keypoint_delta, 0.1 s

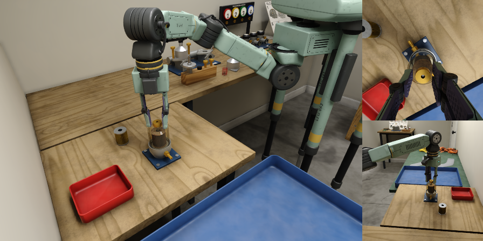R -83 330 523, 0 100 0, 100 0 2, 33. Base. Camera 463, -2 54 84, 100 5 0

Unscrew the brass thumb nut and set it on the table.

R500500500518501498482501502
